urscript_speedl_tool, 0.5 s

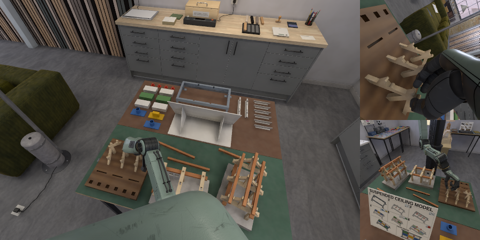R -235 847 494, 8 91 40, -97 -2 24, 21, tips 20 37 148, 30 77 149, 8 77 149, -13 48 78. Base. Head 72 50. Camera 947, 0 76 65, 100 0 0

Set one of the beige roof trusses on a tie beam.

speedl(in_tool([0.019, -0.001, 0.043, 0.00, 0.00, 0.00]), a=5)
rq_move(208)
set_thumb([0.000, -0.002, 0.001])
set_index([0.000, 0.002, 0.001])
set_middle([0.000, 0.002, 0.001])
set_ring([0.000, 0.001, 0.001])
set_base([0.000, 0.000, 0.000])
set_head([0.00, 0.00])
